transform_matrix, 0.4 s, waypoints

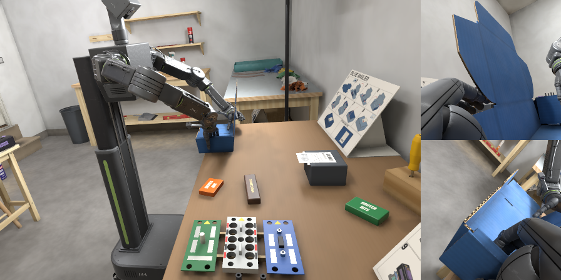R 418 -116 893, 0 -2 -100, -9 100 -2, 22, tips 14 24 104, 18 58 105, 3 58 105, -10 56 101, -23 56 92. L 512 127 906, -7 -89 -46, -57 41 -71, 81, tips 15 8 104, 17 -89 104, 3 -89 105, -11 -90 102, -23 -88 85. Base. Camera 619 -1187 1360, -16 91 -38, 99 14 -10
right matrix: -0.996 -0.088 -0.001 0.418 -0.088 0.996 -0.016 -0.116 0.003 -0.016 -1.000 0.893; gripper: 0.022; thumb: 0.014 0.024 0.104; index: 0.018 0.058 0.105; middle: 0.003 0.058 0.105; ring: -0.010 0.056 0.101; little: -0.023 0.056 0.092
left matrix: -0.819 -0.569 -0.073 0.512 -0.207 0.413 -0.887 0.127 0.535 -0.711 -0.456 0.906; gripper: 0.081; thumb: 0.015 0.008 0.104; index: 0.017 -0.089 0.104; middle: 0.003 -0.089 0.105; ring: -0.011 -0.090 0.102; little: -0.023 -0.088 0.085
base: 0.000 0.000 0.000

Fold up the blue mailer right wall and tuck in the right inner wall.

right matrix: -0.996 -0.087 -0.002 0.440 -0.087 0.996 -0.016 -0.115 0.003 -0.015 -1.000 0.893; gripper: 0.006; thumb: 0.015 0.048 0.095; index: 0.017 0.043 0.100; middle: 0.004 0.050 0.102; ring: -0.010 0.053 0.100; little: -0.024 0.056 0.092
left matrix: -0.886 -0.464 -0.008 0.506 -0.209 0.416 -0.885 0.126 0.414 -0.782 -0.466 0.907; thumb: 0.011 0.011 0.102; middle: 0.003 -0.090 0.105; ring: -0.010 -0.090 0.102
